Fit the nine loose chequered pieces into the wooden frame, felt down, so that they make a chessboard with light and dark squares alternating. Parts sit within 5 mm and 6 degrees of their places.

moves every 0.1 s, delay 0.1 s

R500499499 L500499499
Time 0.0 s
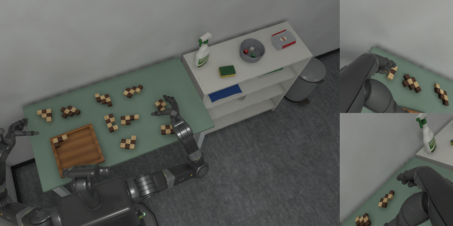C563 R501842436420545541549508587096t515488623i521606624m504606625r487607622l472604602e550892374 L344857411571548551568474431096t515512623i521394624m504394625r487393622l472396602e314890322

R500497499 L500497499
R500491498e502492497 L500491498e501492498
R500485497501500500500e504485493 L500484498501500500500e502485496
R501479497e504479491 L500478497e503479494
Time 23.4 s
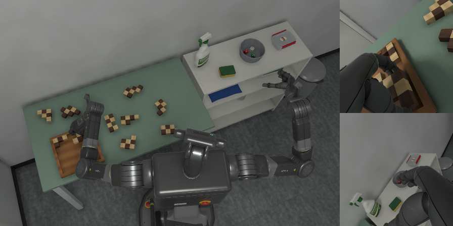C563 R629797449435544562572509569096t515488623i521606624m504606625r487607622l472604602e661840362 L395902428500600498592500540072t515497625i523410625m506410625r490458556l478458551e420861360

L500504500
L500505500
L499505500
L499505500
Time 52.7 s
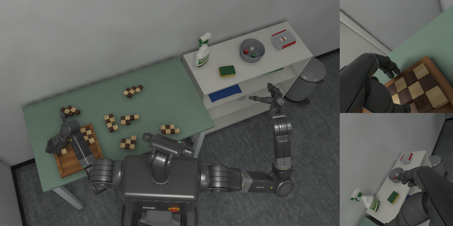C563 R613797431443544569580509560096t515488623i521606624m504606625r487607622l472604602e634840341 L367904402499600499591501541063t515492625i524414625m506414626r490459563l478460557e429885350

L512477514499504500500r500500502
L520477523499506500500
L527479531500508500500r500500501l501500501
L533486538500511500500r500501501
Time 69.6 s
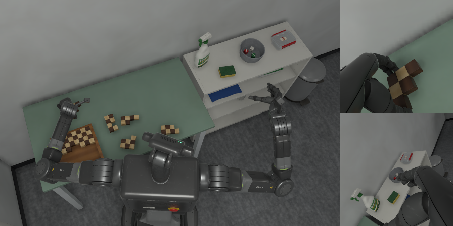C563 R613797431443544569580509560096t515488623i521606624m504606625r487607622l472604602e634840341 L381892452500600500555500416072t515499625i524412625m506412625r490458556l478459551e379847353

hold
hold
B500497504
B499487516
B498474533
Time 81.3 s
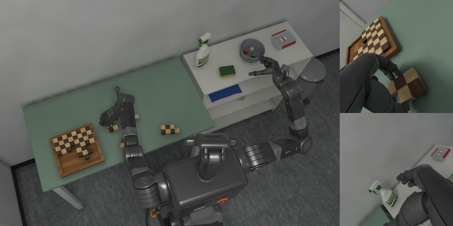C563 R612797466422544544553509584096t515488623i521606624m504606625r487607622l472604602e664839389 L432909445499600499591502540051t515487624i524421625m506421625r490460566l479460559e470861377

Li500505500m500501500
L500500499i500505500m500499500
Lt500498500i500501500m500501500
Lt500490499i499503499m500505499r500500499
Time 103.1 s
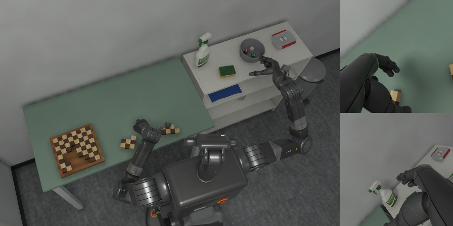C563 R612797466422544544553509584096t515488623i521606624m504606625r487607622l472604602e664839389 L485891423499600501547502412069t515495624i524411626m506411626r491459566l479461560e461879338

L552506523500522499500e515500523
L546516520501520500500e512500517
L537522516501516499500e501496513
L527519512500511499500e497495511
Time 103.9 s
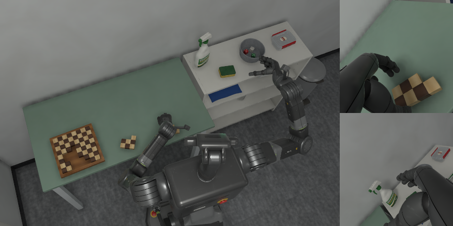C563 R612797466422544544553509584096t515488623i521606624m504606625r487607622l472604602e664839389 L513901435500600502509502400069t515495624i524411626m506411626r491459566l479461560e467878351

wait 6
L499499500
hold
hold
L499504500t500494500i500504500m500505500
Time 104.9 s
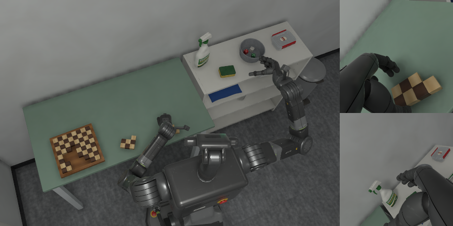C563 R612797466422544544553509584096t515488623i521606624m504606625r487607622l472604602e664839389 L513902435501600502509502400069t515495624i524411626m506411626r491459566l479461560e467878350

L498509500501500501500
L498512500i500504500m500505500
L498512500t500495500i500504500m500505500
L499510500i500505500m500505500
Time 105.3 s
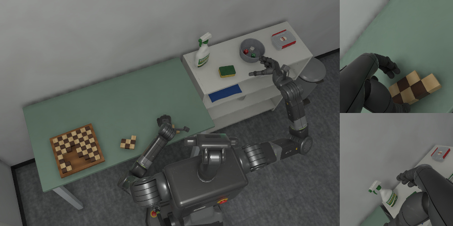C563 R612797466422544544553509584096t515488623i521606624m504606625r487607622l472604602e664839389 L512906435500600503509503400059t515489624i524415626m506416626r491459566l479461560e467878349

L499508500t500496500m500505500
L500505500t500501500i500505500m500506500
L499503500i500505500m500506500
Li500505500m500501500
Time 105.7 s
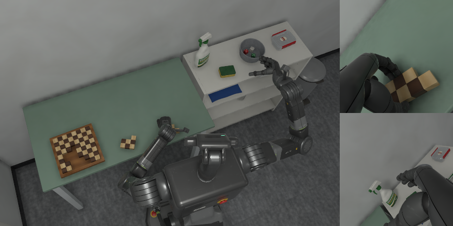C563 R612797466422544544553509584096t515488623i521606624m504606625r487607622l472604602e664839389 L512909435500600503509503400050t515487624i524421626m506422626r491459566l479461560e467879348

L499500500i500506500
Li500506500
Lt500494500i499502500m500504499
Lt501487499i499503499m500507498r500500498l500500498
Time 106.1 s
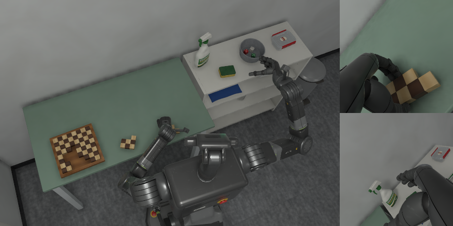C563 R612797466422544544553509584096t515488623i521606624m504606625r487607622l472604602e664839389 L512909435500600503509503400050t515490624i524426626m506423626r491459566l479461560e467879347

Lt501480497i499506498m500510497r500500497
Li499508498l500500497
Lt501481497i499510498m500510498r499500497
Lr499500497l501500498
L499494500l501499498
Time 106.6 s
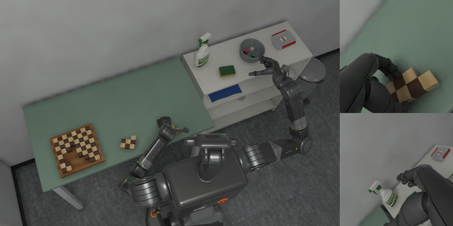C563 R612797466422544544553509584096t515488623i521606624m504606625r487607622l472604602e664839389 L512909435500600503509503400046t515486624i524425625m507425625r490460563l479460557e467879347

L498487499r500500497l501499498
L492482496500499500500l500500498
L483478492
L471468487500498500500r500499497l500500498
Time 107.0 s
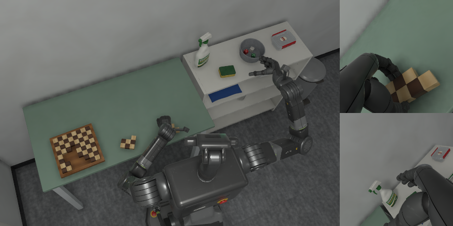C563 R612797466422544544553509584096t515488623i521606624m504606625r487607622l472604602e664839389 L511905434499600503510503401046t515486624i524425625m507426625r490460560l479460554e466878348

L461462482500497500500
L453473478499496500500e466491482
L447490475499496500500r500499499l500499499
L445499474499496500500
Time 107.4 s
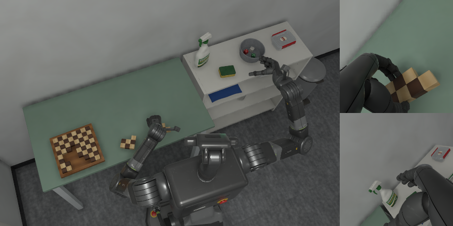C563 R612797466422544544553509584096t515488623i521606624m504606625r487607622l472604602e664839389 L496892428499600503514503401046t515486624i524425625m507426625r490459557l479460552e455875343

L445499474500496500500
L445499475500496500500r500499499l500499499
L445500475500496500500
L445500475500496500500
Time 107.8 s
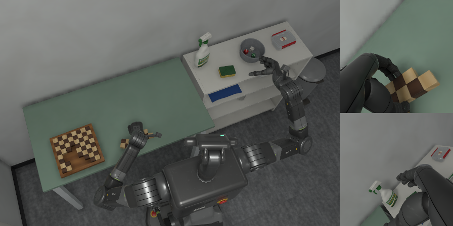C563 R612797466422544544553509584096t515488623i521606624m504606625r487607622l472604602e664839389 L472892417499600503520503402046t515486624i524425625m507426625r490458556l478459551e440869326

L445499475500496500500
L444499474499496500500
L445500474499496500500
L445500475500495500500
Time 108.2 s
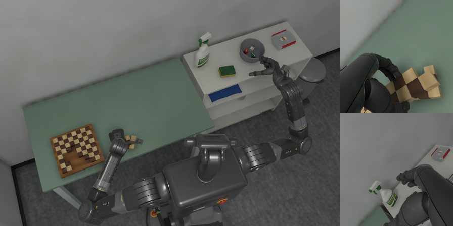C563 R612797466422544544553509584096t515488623i521606624m504606625r487607622l472604602e664840389 L449892407499600503525503403046t515486624i524425625m507426625r490457556l478458551e429857309

L446500475500495500500
L446500475500496500500
L446500476500496500500
L445499476500496500500
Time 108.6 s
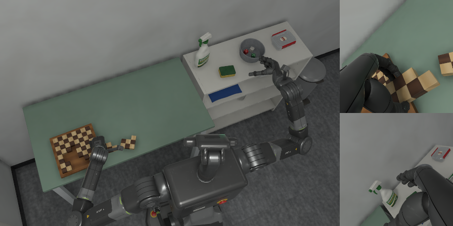C563 R612797466422544544553509584096t515488623i521606624m504606625r487607622l472604602e664840389 L426892397499600503532503405046t515486624i524425625m507426625r490457556l478458551e421839295

L446501476499496501500
L451508478499496501500
L457516481500497500500
L467517485500497500500
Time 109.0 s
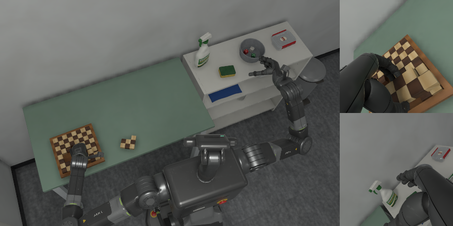C563 R612797465422544544553509584096t515488623i521606624m504606625r487607622l472604602e664840389 L403893387499600502537503407046t515486624i524425625m507426625r490457556l478458551e420828287

L477514490
L489510495
L496506499
L500502501
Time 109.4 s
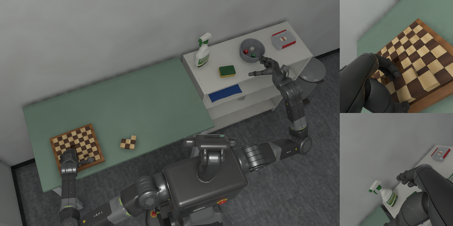C563 R612797465422544544553509584096t515488623i521606624m504606625r487607622l472604602e664840389 L392900382499600503539503408046t515486624i524425625m507426625r490457556l478458551e420828287

hold
hold
L500500501
hold
L499501502
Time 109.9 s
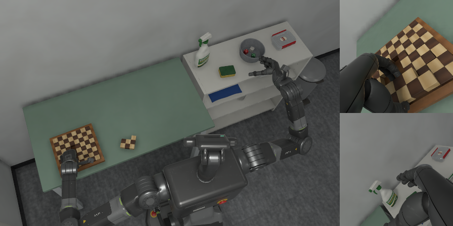C563 R612797465422544544553509584096t515488623i521606624m504606625r487607622l472604602e664840389 L392900382499600503539503408046t515486624i524425625m507426625r490457556l478458551e420828287

L499502503499500501500
L499503503
L500504502
L500505501
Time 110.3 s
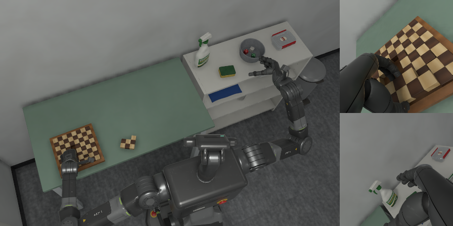C563 R612797465422544544553509584096t515488623i521606624m504606625r487607622l472604602e664840389 L392901383498600502539502408046t515486624i524425625m507426625r490457556l478458551e420829288

L500505500
L500505500
L500505501i500509499m499510497
L500505501
